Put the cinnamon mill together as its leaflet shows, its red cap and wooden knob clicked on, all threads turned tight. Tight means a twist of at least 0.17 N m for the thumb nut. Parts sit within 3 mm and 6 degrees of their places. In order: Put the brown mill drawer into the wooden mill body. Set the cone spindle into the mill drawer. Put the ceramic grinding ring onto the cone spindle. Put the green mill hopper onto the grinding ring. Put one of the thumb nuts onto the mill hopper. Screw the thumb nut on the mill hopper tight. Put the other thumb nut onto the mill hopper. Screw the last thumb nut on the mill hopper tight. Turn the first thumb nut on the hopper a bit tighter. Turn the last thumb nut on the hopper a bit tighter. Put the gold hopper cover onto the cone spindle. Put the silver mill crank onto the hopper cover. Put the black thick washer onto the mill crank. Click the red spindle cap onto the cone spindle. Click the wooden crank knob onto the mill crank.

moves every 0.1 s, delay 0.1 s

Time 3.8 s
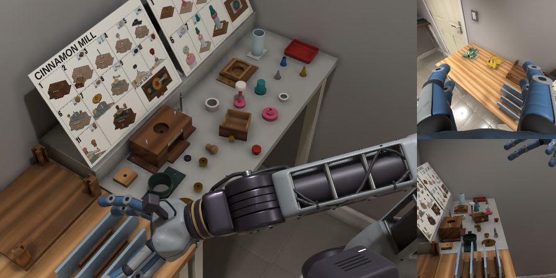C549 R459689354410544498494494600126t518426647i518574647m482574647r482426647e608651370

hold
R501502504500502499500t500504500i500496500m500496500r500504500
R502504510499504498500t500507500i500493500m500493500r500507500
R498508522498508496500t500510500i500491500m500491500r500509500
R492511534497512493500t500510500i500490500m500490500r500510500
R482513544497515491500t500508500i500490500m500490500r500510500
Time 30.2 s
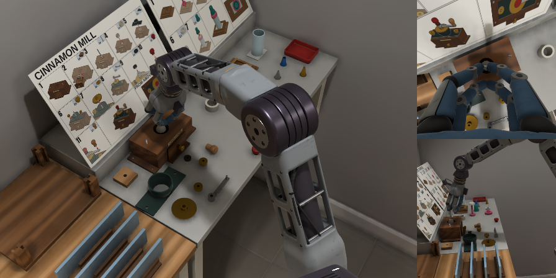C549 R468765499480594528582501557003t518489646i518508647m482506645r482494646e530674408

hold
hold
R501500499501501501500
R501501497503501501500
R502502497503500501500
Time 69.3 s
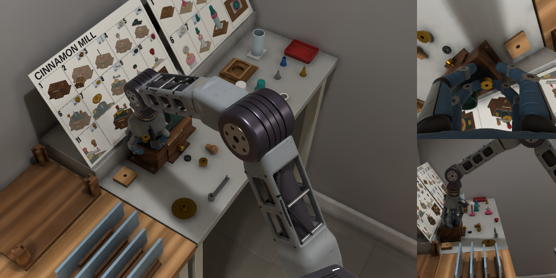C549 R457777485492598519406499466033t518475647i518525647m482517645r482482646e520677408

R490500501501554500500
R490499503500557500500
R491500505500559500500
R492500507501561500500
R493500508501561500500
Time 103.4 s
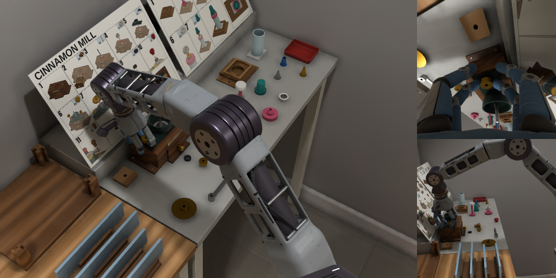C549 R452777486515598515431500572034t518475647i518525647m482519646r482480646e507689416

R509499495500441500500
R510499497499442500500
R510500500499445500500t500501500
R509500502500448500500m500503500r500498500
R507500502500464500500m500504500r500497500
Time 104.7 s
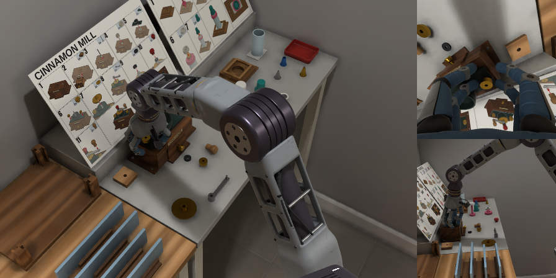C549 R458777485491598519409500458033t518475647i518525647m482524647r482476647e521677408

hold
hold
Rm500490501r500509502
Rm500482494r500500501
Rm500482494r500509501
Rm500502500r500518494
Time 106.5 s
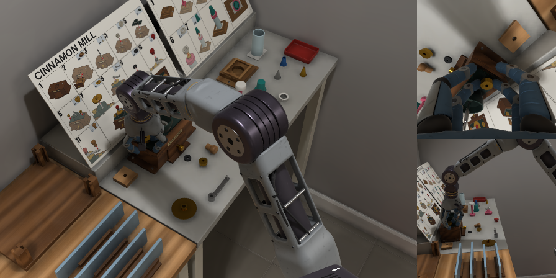C549 R456778484500598521400500501033t518475647i518525647m482517647r482483647e516680409

R490500505501559500500
R491500507500560500500
R493499509500561500500
R495499510501559500500
R497500510501556500500
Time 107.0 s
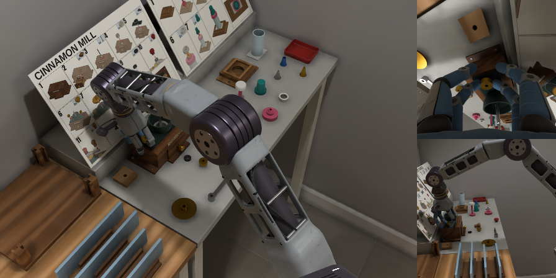C549 R452778487518598510450500587033t518475647i518525647m482517647r482483647e506690417

R498499507500540500500
R499499504500519500500
hold
hold
R500499500500498500500m500485494r500517493
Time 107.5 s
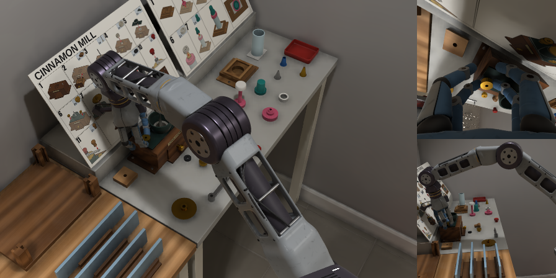C549 R451778489521598499505500600033t518475647i518524647m482518647r482483647e503697424

R500499499500494500500m500493498r500508498
R500499496500478500500m500500501r500500501
R501499493500460500500t500499500i500501500m500501500r500499500
R503499491500447500500
R505500491500441500500t500501500i500499500
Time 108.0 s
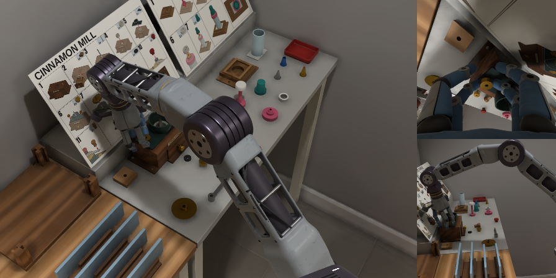C549 R451777488520598503485500599033t518475647i518524647m482519647r482481648e504694420

R507500492500440500500
R508500493499440500500t500502500
R510500496499441500500r500502499
R510500498500442500500
R510500500500445500500r500502499
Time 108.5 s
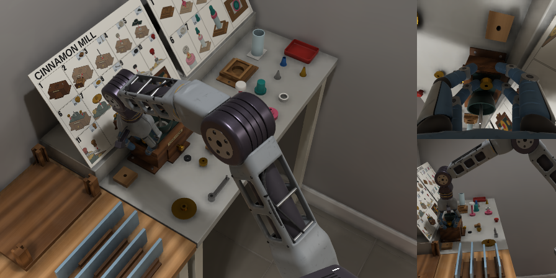C549 R454778485506598520404500528031t518477647i518524647m482519647r482480648e513682410

R509500501500449500500
R506500502500464500500r500503500
R502500500500483500500
hold
R500500500r500503499
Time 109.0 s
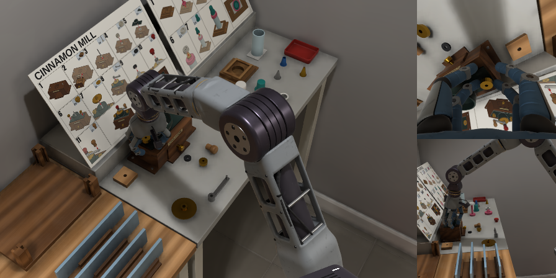C549 R457778485491598519409500458031t518477647i518524647m482520647r482481648e521677409

Rm500497500r500498499
Rm500483493
Rr500513497
Rm500484494r500517494
hold
hold
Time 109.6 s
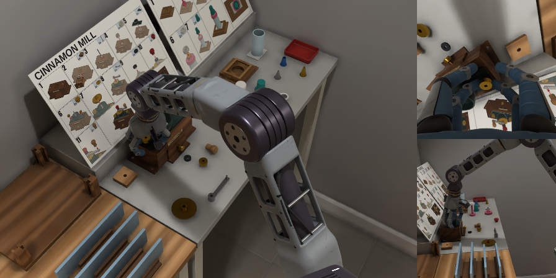C549 R457778485491598519410500457031t518477647i518524647m482516646r482481647e520677409

Rm500484494
hold
Rr500514495
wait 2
R497499499500520500500
R493499498500540500500
R491500499500551499500
R491500501500553499500
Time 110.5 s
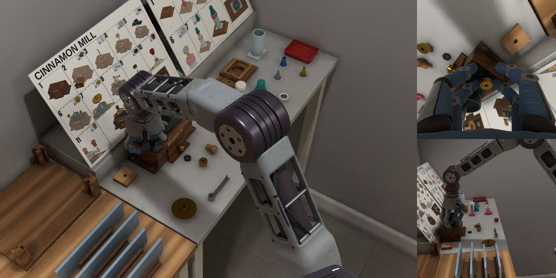C549 R456778484498598521400500492031t518477647i518524647m482517646r482482647e518678409

R491500503501557500500
R491500504501560500500
R492500506501561500500
R493500508500561500500
R495499509500559500500
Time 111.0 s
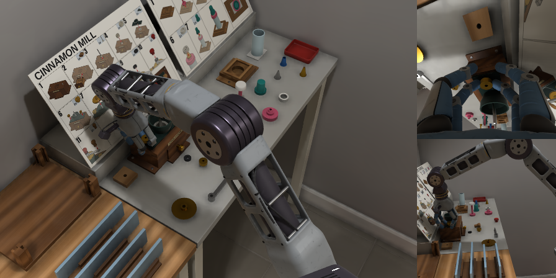C549 R452778486517598512441500581031t518477647i518524647m482517646r482482647e507688415

R497500510501556500500
R499500507501540500500
R500500503500519500500
hold
hold
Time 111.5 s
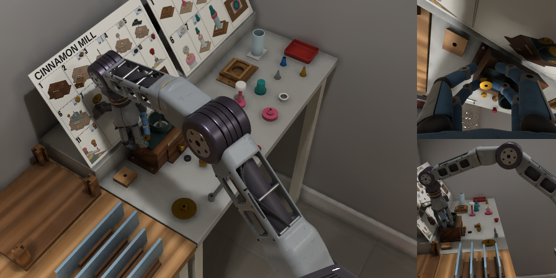C549 R451778489521598498505500600030t518477647i518523647m482517646r482481647e503698424

R499499499501498500500m500489496r500509497
R499500498501494500500m500497499r500502499
R500500495500478500500m500501500r500499500
R501500493499460500500t500499500i500501500
R503499491500447500500t500498500i500502500m500501500r500499500
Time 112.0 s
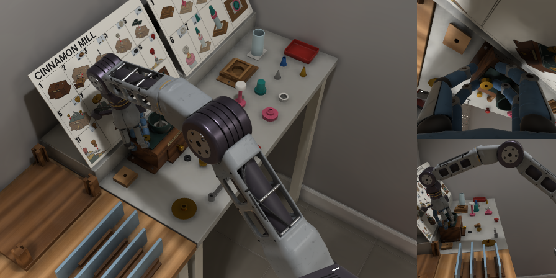C549 R451778489521598502493500600031t518477647i518524647m482518647r482480647e503696422

R505500491500442500500r500499500
R507499491500440500500t500498500i500503500m500502500r500498500
R508500493499440500500t500499500i500501500
R510499495499441500500t500501500i500499500m500501500r500499500
R511500498500442500500t500501500m500502500r500498500
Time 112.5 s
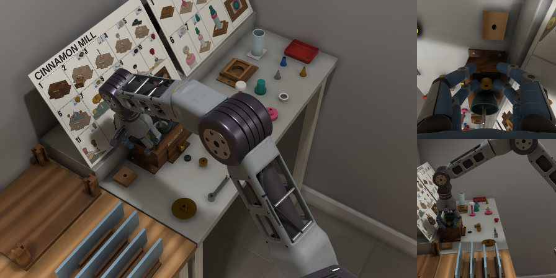C549 R453778485510598519412500547036t518474647i518526647m482520647r482478647e511684412

R510500500500445500500i500499500m500504500r500497500
R508500502500449500500
R506500502500464500500m500503500
R503500501500483500500
Rr500500499
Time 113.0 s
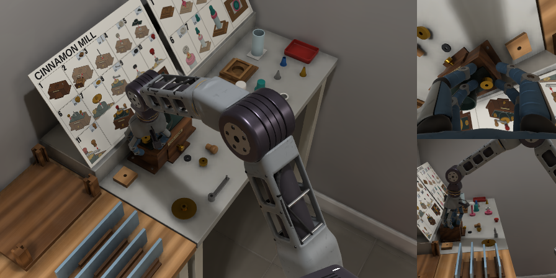C549 R458778485491598520409500459034t518475647i518525647m482524647r482475647e520677409

R500500500
Rm500497500r500499500
Rm500486498r500508502
Rm500482494r500517494
Rm500483494r500518494
Rm500483493r500517493
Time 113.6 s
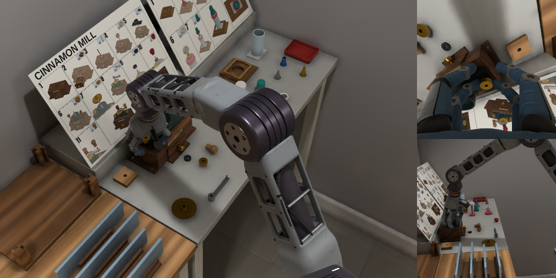C549 R457778485491598519409500458034t518475647i518525647m482518646r482481647e520677409

Rm500483493r500517493
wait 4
R497499499500520500500
R493499498500539500500
R491499498500551500500
R490499500500554500500
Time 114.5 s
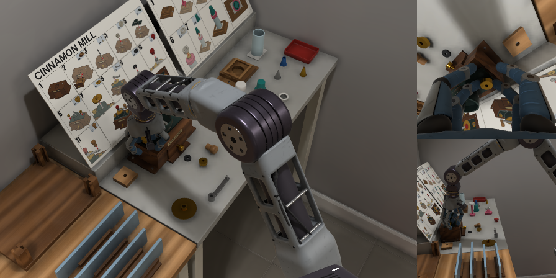C549 R456778485496598520402500482034t518475647i518525647m482517646r482482646e518679409

R490499502501557500500
R490499504501559499500
R492499506501560500500
R493499508500561500500
R495499509500560500500
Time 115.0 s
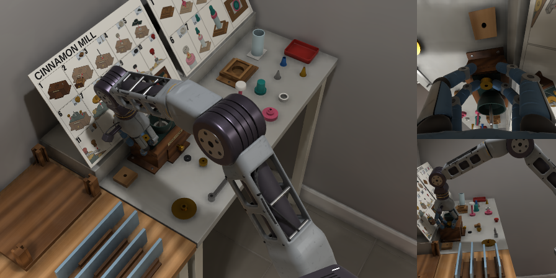C549 R452778486515598514433500574034t518475647i518525647m482517646r482482646e508688415

R496499510500557500500
R498499507501540500500
R499499503501518500500
R499499501500504500500
R499499500
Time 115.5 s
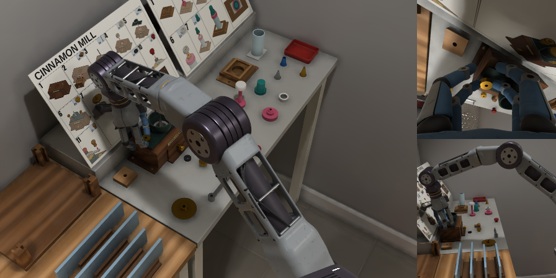C549 R451778489521598499505500600033t518475647i518524647m482517646r482482646e503697423

Rm500485494r500515494
Rm500493498r500507498
R499499499500497500500m500500501r500500501
R500499497500483500500t500501500m500499500r500501500
R501500494500464500500i500499500m500499499r500501499
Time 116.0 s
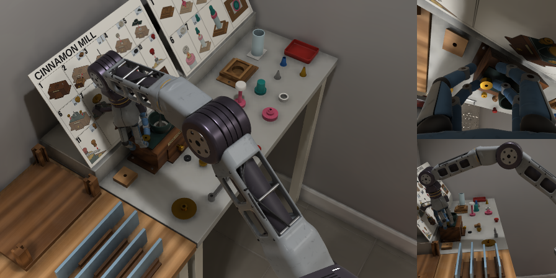C549 R451778489521598499504500600033t518475647i518525647m482518646r482481646e503697424

R502500491500450500500t500501500i500498500
R504500490500443500500t500501500
R507499491500440500500
R509500493500440500500m500498500
R509500495499441500500r500502500
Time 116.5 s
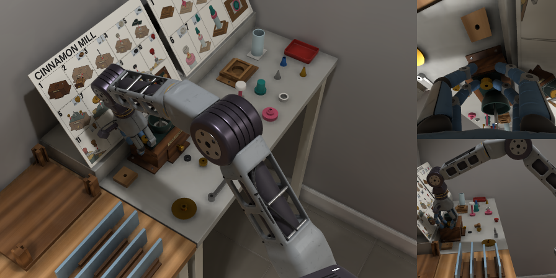C549 R452778486516598514436500577030t518477647i518523647m482519646r482480646e508687414

R510500497499442500500m500497499r500503500
R510500499500444500500m500497499
R509500501500446500500m500497499r500503499
R507500501500458500500m500496499
R504500501500478500500r500503499
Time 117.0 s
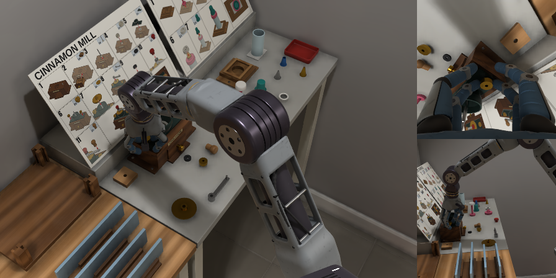C549 R457778485495598521403500476030t518477647i518523647m482518646r482481646e519678409

Rm500496499
Rr500504499
hold
Rm500485496r500515496
Rm500483493r500516495
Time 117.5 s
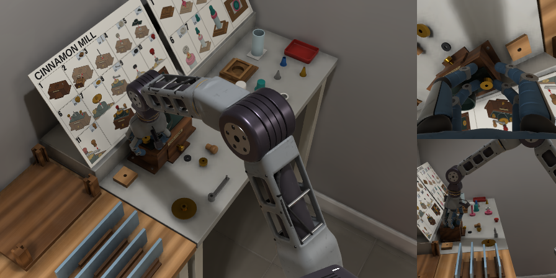C549 R458778485491598519409500458030t518477647i518523647m482518646r482481646e520677409

hold
hold
hold
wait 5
R497499499500519500500
R493499498500539500500
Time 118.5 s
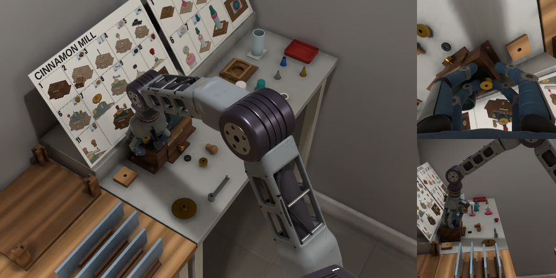C549 R457778485491598519409500460030t518477647i518523647m482517646r482482646e520677409

R491500499500551500500
R490500501500554500500
R490500503500557500500
R490500505501559500500
R492500507501561500500
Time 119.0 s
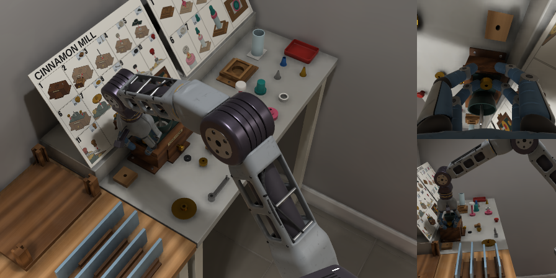C549 R453778485510598518413500549030t518477647i518523647m482517646r482482647e512683412

R493500509501561500500
R495500510500559500500
R497500510500556500500
R499500507501540500500
R500500503501519500500
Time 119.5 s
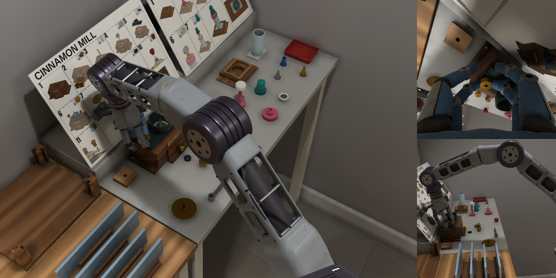C549 R451778489521598500497501600029t518477647i518522646m482516645r482481647e503696422

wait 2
Rm500486494r500514495
Rm500494498r500506498
Rm500500501r500500501
Rt500499500m500501500r500499500
Ri500501500
R500500500t500498500i500502500m500500499r500499499
Rt500497500i500503500m500501500r500498500
Rt500499500i500502500m500501500
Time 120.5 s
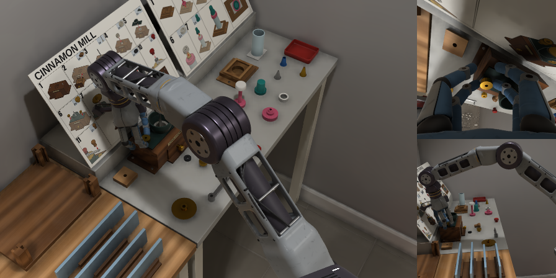C549 R451778489521598499505500600032t518475647i518523647m482519646r482480647e503697424

Rr500499500
R500492500t500501500m500501500
R500482500m500504500r500497500
R500476500
R500479500m500504501
R500486500
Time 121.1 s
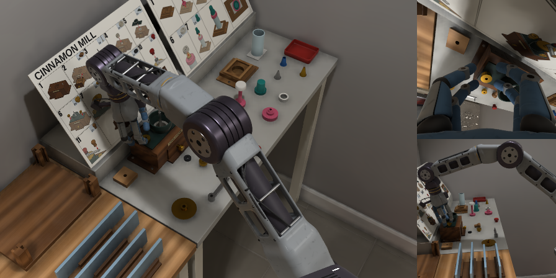C549 R451772489521598499505500600034t518475647i518525647m482522646r482476647e503696423

R500494500
hold
hold
Rm500501500r500499500
Rt500496500i500504500m500505500r500495500
Rt500493500i500508500m500508500r500492500
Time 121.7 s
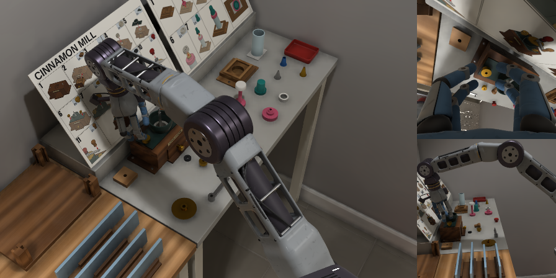C549 R451768489521598499505500600034t518475647i518525647m482525647r482475647e503696423

Rt500490500i500510500m500510500r500490500
Rt500489500i500511500m500511500r500489500
Rt500489500i500511500m500512500r500489500
Rt500489500i500512500m500512500r500488500
Rt500489500i500512500m500512500r500488500
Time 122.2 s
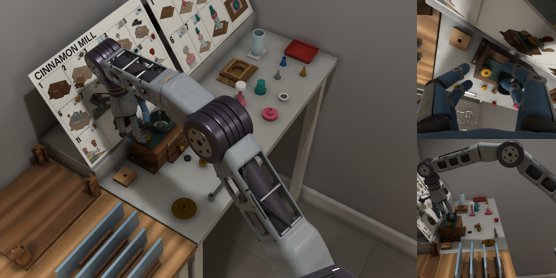C549 R451768489521598499505500600061t518461647i518538647m482538647r482462647e503696423

Rt500489500i500512500m500511500r500488500
Rt500489500i500512500m500511500r500488500
Rt500489500i500512500m500511500r500489500
R500493500500499500500t500508499i500494499m500495499r500505499
R501482500499497500500t500515499m500490499r500509499
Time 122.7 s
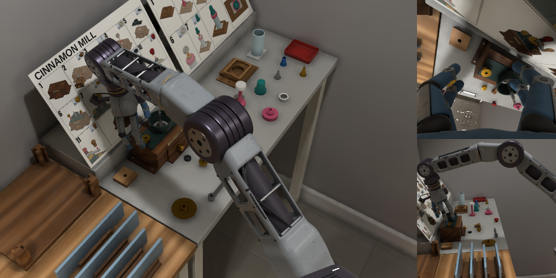C549 R451768489521598499505500600093t518445647i518555647m482554647r482445647e503696423

R511473500498491502500t500516499r500509499
R529471499497483503500t500507500i500492500m500492500r500507500
R545479498497476504500t500502500i500491500m500491500r500509500
R551499498497471505500i500489500m500489500r500511500
R552516498497469505500t500503500i500489500m500489500r500512500
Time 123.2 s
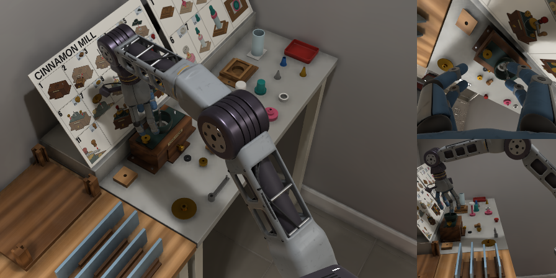C549 R461757489517599500483503598068t518459646i518543646m482543646r482456647e513687418

R549524498497469505500t500507500i500489500m500489500r500511500
R547529497498469505500t500510500i500489500m500489500r500511500
R547533498498469504500t500511500i500495500m500495500r500505500
R543535498499472504500t500504500i500495500m500496500r500505500
R537535498500478503500t500504500m500498500
